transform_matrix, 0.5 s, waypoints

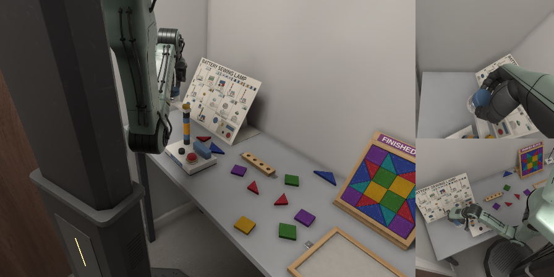R 451 206 244, 0 2 -100, 90 44 1, 44, tips 19 24 148, 31 87 150, 7 88 149, -13 52 67. Base. Camera -378 -480 704, 71 44 -54, 54 -84 2
matrix: -0.442 0.897 -0.002 0.451 0.897 0.442 0.021 0.206 0.020 0.007 -1.000 0.244; gripper: 0.044; thumb: 0.019 0.024 0.148; index: 0.031 0.087 0.150; middle: 0.007 0.088 0.149; ring: -0.013 0.052 0.067
base: 0.000 0.000 0.000

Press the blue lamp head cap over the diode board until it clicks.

matrix: -0.442 0.897 -0.003 0.449 0.897 0.442 0.020 0.207 0.020 0.006 -1.000 0.224; gripper: 0.029; thumb: 0.022 0.060 0.137; index: 0.029 0.069 0.145; middle: 0.007 0.069 0.143; ring: -0.013 0.051 0.068
